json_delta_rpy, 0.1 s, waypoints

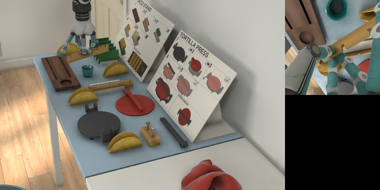R 539 -87 151, -2 -3 -100, 2 -100 3, 2, tips 0 -8 146, 98 -32 141, 6 8 146, -6 8 146, -98 -32 141. Base. Camera -405 -1448 921, 59 62 -51, 73 -68 3

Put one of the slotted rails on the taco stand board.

{"arm": {"position": {"x": -17.4, "y": 75.0, "z": -7.6}, "rotation": {"roll": 0.1, "pitch": 2.7, "yaw": 38.0}, "grip": 0.07, "thumb": {"thumb_x": 0.0, "thumb_y": 23.7, "thumb_z": -17.8}, "index": {"index_x": -6.4, "index_y": 2.5, "index_z": 2.8}, "middle": {"middle_x": -13.4, "middle_y": -18.3, "middle_z": -16.1}, "ring": {"ring_x": 13.0, "ring_y": -18.0, "ring_z": -15.0}, "little": {"little_x": 2.3, "little_y": 0.7, "little_z": 1.5}}, "base": {"forward": -0.1, "left": -0.3, "turn_left": 0.0}}
